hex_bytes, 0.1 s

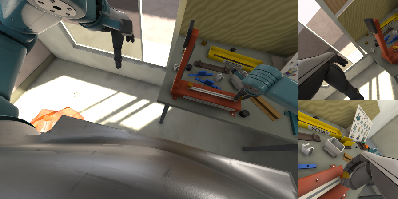R 435 476 241, 0 100 1, 97 0 23, 18, tips 15 28 124, 24 60 125, 7 61 126. L -77 253 292, 0 100 0, -24 0 -97, 96, tips 15 12 123, 21 -106 124, 4 -106 125. Base. Camera 1360, 0 90 43, 100 0 0

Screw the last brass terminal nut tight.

800800800800800800F89800800800800800800800800800800800800800800800000800800800800800800800800800800800800
